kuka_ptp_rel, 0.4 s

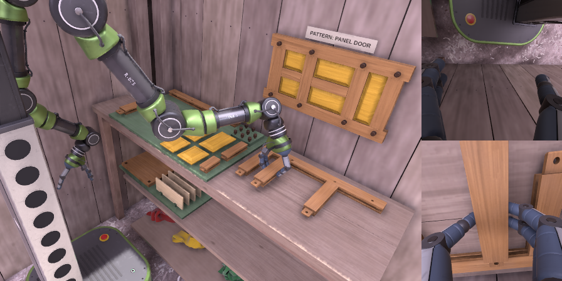R joints 29 25 73 -33 -78 -118, 551 -542 902, 0 3 -100, -1 100 3, 37, tips 0 -27 145, 12 27 146, -12 27 146. L joints 0 -20 68 0 -98 0, 110 220 619, -17 0 -98, -98 0 17, 126, tips 0 75 145, 12 -74 147, -12 -74 147. Torso joints 706. Base. Camera -247 -952 1574, 62 56 -54, 69 -72 5

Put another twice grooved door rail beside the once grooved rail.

R: PTP_REL {A1 0.22, A2 0.30, A3 -4.00, A4 -0.50, A5 3.20, A6 1.96}
R: GRIP(22.3)
